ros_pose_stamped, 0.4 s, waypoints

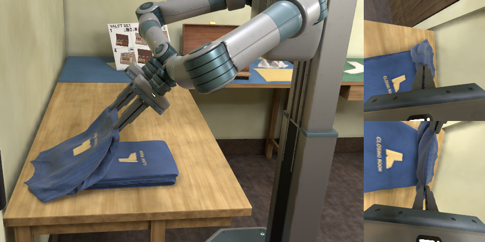R 618 13 190, 69 5 -73, 72 6 69, 7. L 605 186 193, 69 5 -72, 72 6 69, 4. Base. Camera 604 1425 710, -15 -92 -37, -99 14 5
right_pose: {position: {x: 0.6176, y: 0.0128, z: 0.1905}, orientation: {x: 0.631, y: 0.682, z: 0.272, w: 0.251}}
right_gripper: {position: 0.0068}
left_pose: {position: {x: 0.6049, y: 0.1855, z: 0.1933}, orientation: {x: 0.630, y: 0.681, z: 0.273, w: 0.253}}
left_gripper: {position: 0.0035}
base: {forward: 0.0000, left: 0.0000, turn_left: 0.000}

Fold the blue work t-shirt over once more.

right_pose: {position: {x: 0.5743, y: 0.0099, z: 0.1574}, orientation: {x: 0.629, y: 0.679, z: 0.279, w: 0.256}}
right_gripper: {position: 0.0052}
left_pose: {position: {x: 0.5616, y: 0.1828, z: 0.1596}, orientation: {x: 0.627, y: 0.680, z: 0.278, w: 0.260}}
left_gripper: {position: 0.0005}
base: {forward: 0.0000, left: 0.0001, turn_left: 0.000}
